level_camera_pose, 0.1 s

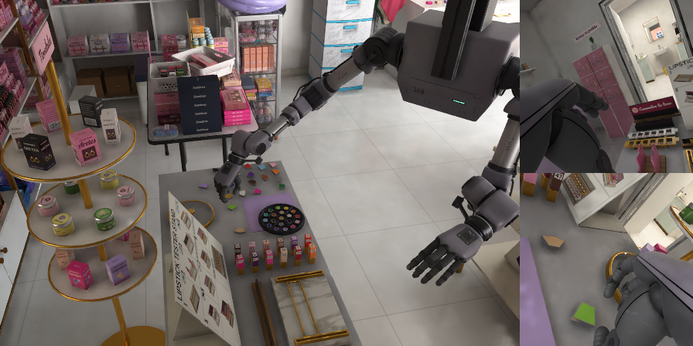R -110 1059 1321, 0 100 0, -63 0 -78, 22, tips 15 21 108, 23 71 110, 5 44 74, -11 40 66, -27 38 59. L 386 790 729, -53 84 -13, 63 49 59, 96, tips 15 12 123, 26 -105 124, 5 -106 125, -16 -106 122, -40 -102 103. Base. Camera 1102, 0 58 81, 100 0 0
R472765580500600500437500422022t500500500i500500500m500500500r500500500l500500500 L596697432447584487563549559096t500500500i500500500m500500500r500500500l500500500 B500500500

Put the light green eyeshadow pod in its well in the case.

R471768581500600500436500423022
